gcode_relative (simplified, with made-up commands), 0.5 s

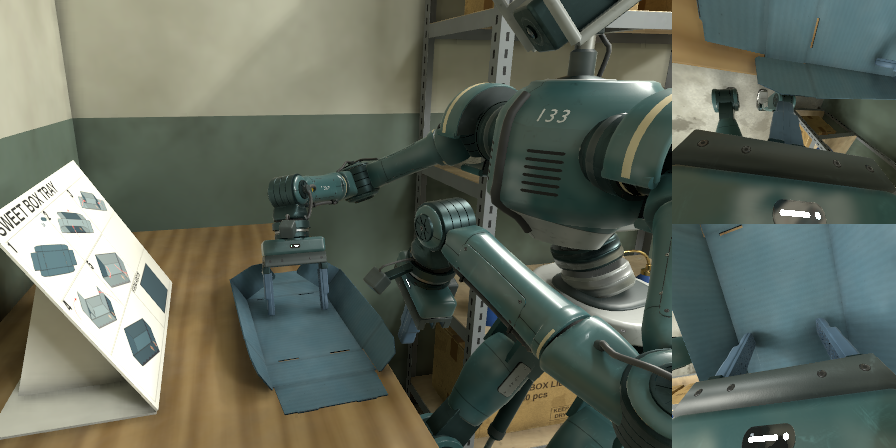R 453 -137 16, 2 39 -92, 100 -4 0, 85. L 325 50 39, 4 -36 -93, -5 -93 35, 0. Base. Camera 618 655 410, -27 -92 -29, -96 28 0

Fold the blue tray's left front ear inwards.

T1 G91 G1 X0.0 Y0.0 Z0.0 A0.0 B0.0 C0.0 S85.2
T2 G91 G1 X3.4 Y-1.1 Z-9.0 A-0.7 B1.4 C0.7 S0.0
